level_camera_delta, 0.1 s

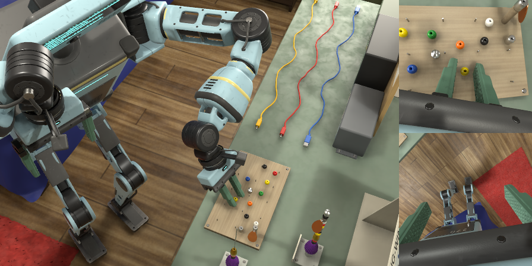R -256 735 497, 0 100 0, -75 0 -66, 110. L 89 1115 609, 44 82 -36, -63 0 -78, 25. Base. Camera 1142, 0 81 59, 100 1 0

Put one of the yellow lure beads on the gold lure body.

L500500500500501500483 B500500500
